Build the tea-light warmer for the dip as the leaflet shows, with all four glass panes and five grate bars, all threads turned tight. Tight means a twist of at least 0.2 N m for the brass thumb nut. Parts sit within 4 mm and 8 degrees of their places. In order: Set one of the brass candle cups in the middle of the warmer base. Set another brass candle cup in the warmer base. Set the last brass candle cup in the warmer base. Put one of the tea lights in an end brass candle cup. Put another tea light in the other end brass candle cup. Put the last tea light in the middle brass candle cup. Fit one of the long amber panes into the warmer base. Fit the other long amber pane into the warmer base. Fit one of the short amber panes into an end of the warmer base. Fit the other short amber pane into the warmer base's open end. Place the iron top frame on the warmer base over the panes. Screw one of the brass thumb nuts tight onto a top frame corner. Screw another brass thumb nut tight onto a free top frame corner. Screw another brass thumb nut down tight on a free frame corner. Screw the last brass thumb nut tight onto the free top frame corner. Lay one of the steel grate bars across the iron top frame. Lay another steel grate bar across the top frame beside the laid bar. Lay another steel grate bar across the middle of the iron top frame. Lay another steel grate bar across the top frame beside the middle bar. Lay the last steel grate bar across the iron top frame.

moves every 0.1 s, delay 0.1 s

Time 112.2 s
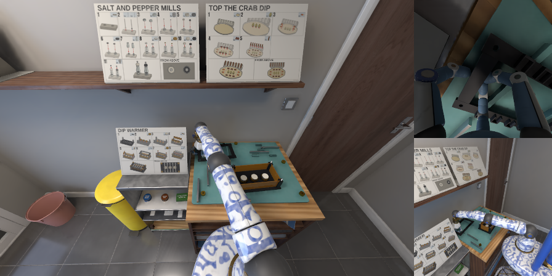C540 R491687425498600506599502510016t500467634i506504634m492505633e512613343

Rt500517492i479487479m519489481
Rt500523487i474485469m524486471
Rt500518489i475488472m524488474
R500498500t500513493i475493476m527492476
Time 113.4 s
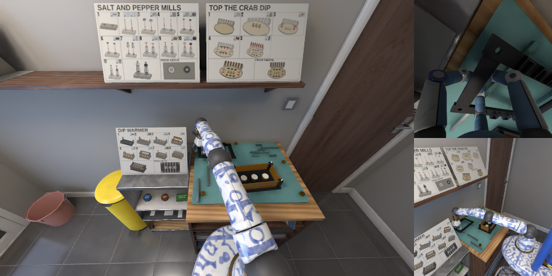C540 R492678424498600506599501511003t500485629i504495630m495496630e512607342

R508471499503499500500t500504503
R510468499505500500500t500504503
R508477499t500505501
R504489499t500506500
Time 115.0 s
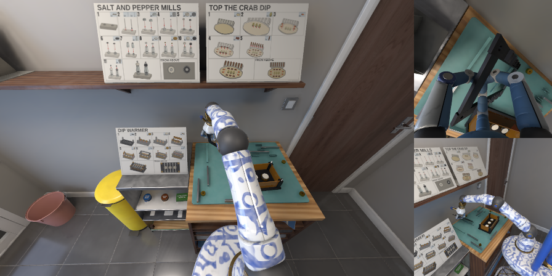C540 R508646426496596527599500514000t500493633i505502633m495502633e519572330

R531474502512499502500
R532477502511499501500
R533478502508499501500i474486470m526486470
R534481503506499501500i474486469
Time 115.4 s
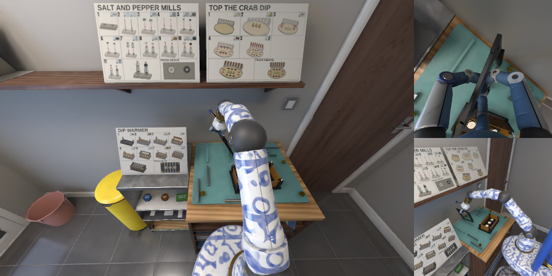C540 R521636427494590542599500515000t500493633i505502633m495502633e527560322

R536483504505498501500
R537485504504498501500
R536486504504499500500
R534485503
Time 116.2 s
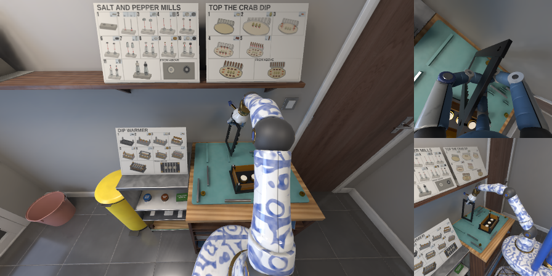C540 R546622428491587549598500518000t500493633i505502633m495502633e540556318

R504466480494500499500
R505471474490500498500
R506474470487500497500
R500501499499500500500
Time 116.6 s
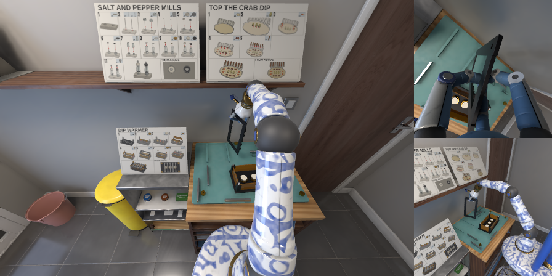C540 R547612423492590543598500518000t500493633i505502633m495502633e540553316

R500501499
hold
hold
hold
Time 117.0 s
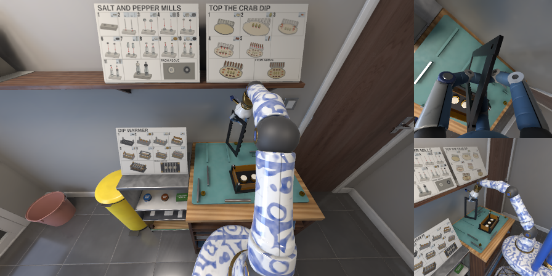C540 R547613422493590542598500518000t500493633i505502633m495502633e540553315

R501498494
R502498487
R503494480498500500500
R503490477496500500500
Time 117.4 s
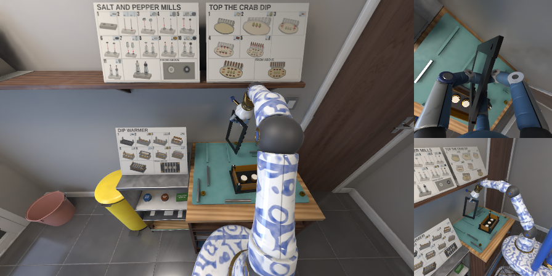C540 R547614418492590542598500518000t500493633i505502633m495502633e540551312

R504485476493500499500
R505480475491500498500
R506477474489500498500
R506479473487500498500
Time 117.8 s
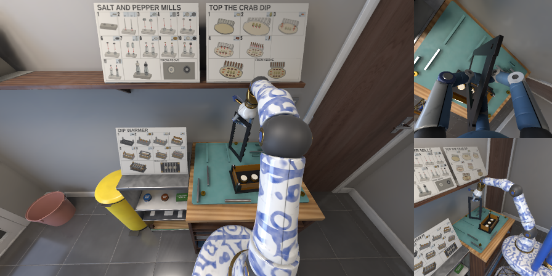C540 R549608408494594533598500518000t500493633i505502633m495502633e540548307

R509483471485500497500
R512487468485500497500
R517491466485500497500
R523493467486500498500
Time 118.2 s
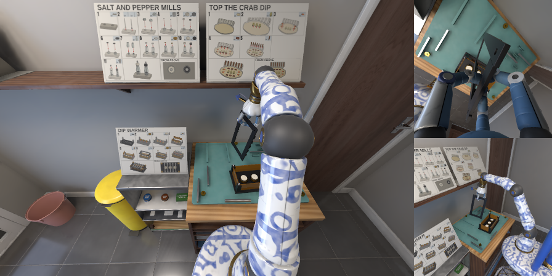C540 R554602393498599512598500518000t500493633i505502633m495502633e540547306

R531495473489501498500
R538496479492502499500
R543497486
R546497490498501500500
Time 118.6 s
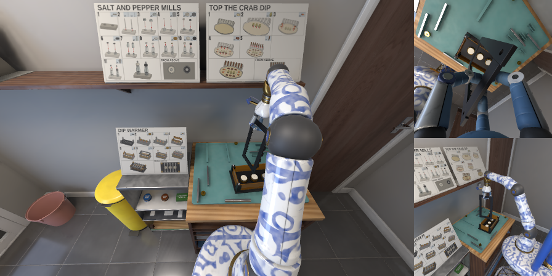C540 R567602384500600501599500516000t500493633i505502633m495502633e543547306

R546498492499502500500
R546497492
R546497492499502499500
R546497491500502499500
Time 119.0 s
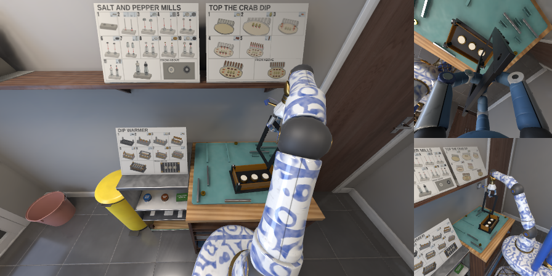C540 R586602381499600500599501514000t500493633i505502633m495502633e550549308

R546497491500502500500
R545497492500502500500
R543500492500502499500
R541504492500502499500
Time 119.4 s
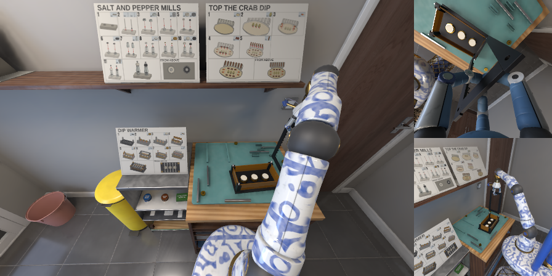C540 R605601378499600500599501511000t500493633i505502633m495502633e560554311

R530511493
R519519495500501500500
R506523497
R498522498
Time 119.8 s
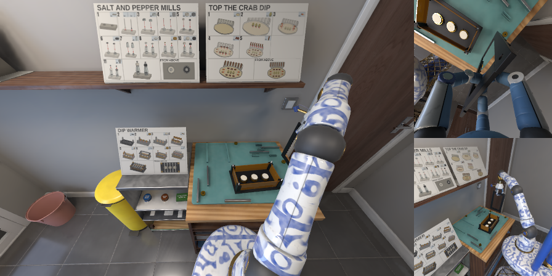C540 R617609375499600499600501509000t500493633i505502633m495502633e566558313

R494522498
R493521498
R494516499
R496511499
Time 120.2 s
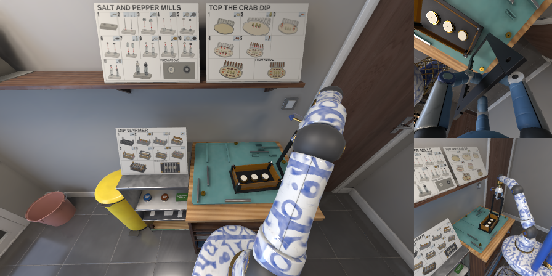C540 R615619375499600499600501509000t500493633i505502633m495502633e564556312

R498504499
hold
hold
hold
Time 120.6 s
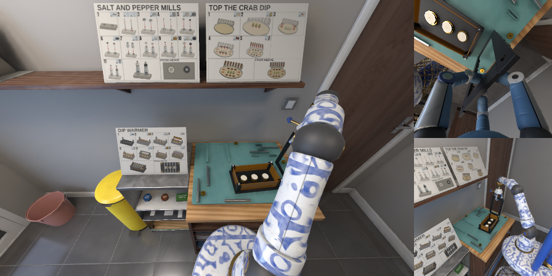C540 R614622375500600500600500509000t500493633i505502633m495502633e563556311

R493499496
R487500492
R481500489
R480499489
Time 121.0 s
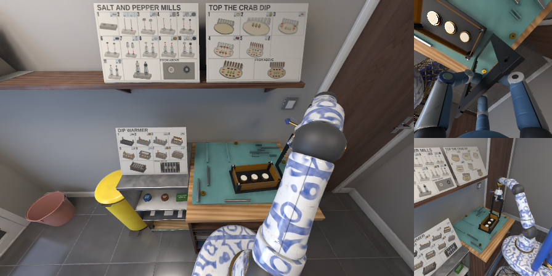C540 R611623373500600500600500509000t500493633i505502633m495502633e561553310

R482498492
R484496495
R486493497
R487491498
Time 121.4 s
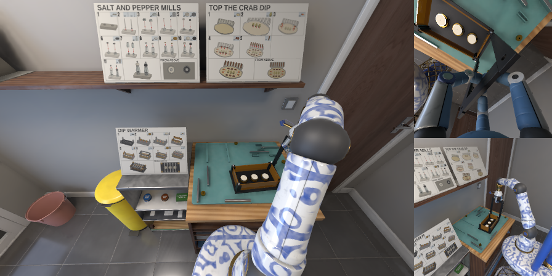C540 R603623370500600500600500509000t500493633i505502633m495502633e556548304

R487489498
R487489498
R487489498
R488490498
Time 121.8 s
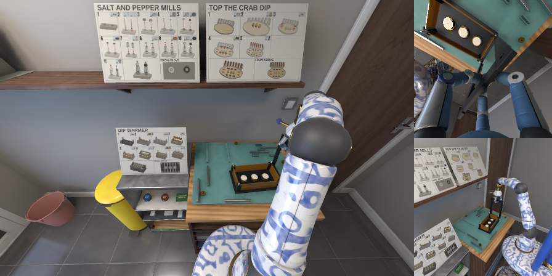C540 R598620369500600500600500509000t500493633i505502633m495502633e553547303

R487491498
R487492498
R486491499
R487489499
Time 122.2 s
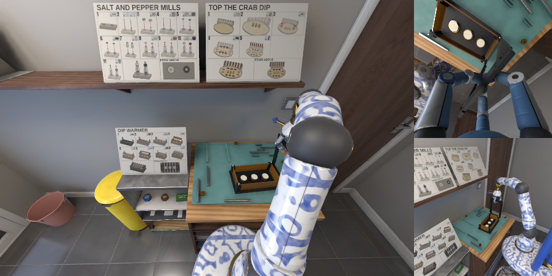C540 R593618368500600499600500509000t500493633i505502633m495502633e551545300

R491488499t500520481i473485468m527485468
Ri472484467
Rm528484468
hold
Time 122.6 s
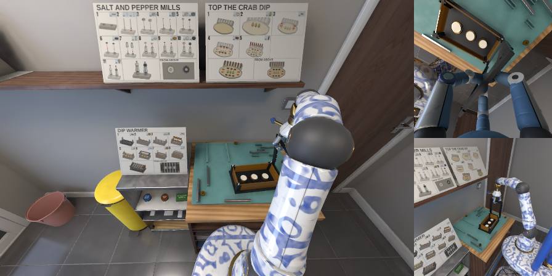C540 R590618368499600499600501509000t500494633i505503634m495503634e549544299

R497489500t500520480m528483467
R503498500
R510504502
R513506502t500512491i484491485m516491485
